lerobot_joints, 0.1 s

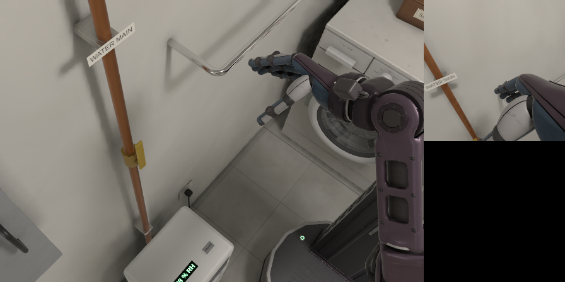R joints 106 -19 33 113 -111 -78 42, 296 -405 1519, 56 -60 -58, -73 -68 0, 81, tips 13 -10 103, 18 89 104, 3 90 105, -11 90 102, -24 88 86. Torso joints 798. Camera 647 -253 2030, -41 -26 -87, -63 77 7
{"j1.pos": 106.3, "j2.pos": -19.0, "j3.pos": 32.6, "j4.pos": 112.7, "j5.pos": -111.3, "j6.pos": -77.9, "j7.pos": 41.9, "grip.pos": 100, "thumb_x.pos": 12.5, "thumb_y.pos": -10.3, "thumb_z.pos": 103.3, "index_x.pos": 17.8, "index_y.pos": 89.0, "index_z.pos": 104.3, "middle_x.pos": 3.3, "middle_y.pos": 89.6, "middle_z.pos": 105.3, "ring_x.pos": -10.6, "ring_y.pos": 89.9, "ring_z.pos": 102.2, "little_x.pos": -23.7, "little_y.pos": 87.8, "little_z.pos": 85.8, "t1.pos": 797.9}

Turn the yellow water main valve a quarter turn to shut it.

{"j1.pos": 106.2, "j2.pos": -19.0, "j3.pos": 32.6, "j4.pos": 112.7, "j5.pos": -111.3, "j6.pos": -77.9, "j7.pos": 41.9, "grip.pos": 100, "thumb_x.pos": 12.5, "thumb_y.pos": -9.3, "thumb_z.pos": 103.3, "index_x.pos": 17.8, "index_y.pos": 88.0, "index_z.pos": 104.3, "middle_x.pos": 3.3, "middle_y.pos": 88.6, "middle_z.pos": 105.3, "ring_x.pos": -10.6, "ring_y.pos": 88.9, "ring_z.pos": 102.2, "little_x.pos": -23.6, "little_y.pos": 86.8, "little_z.pos": 85.8, "t1.pos": 797.9}
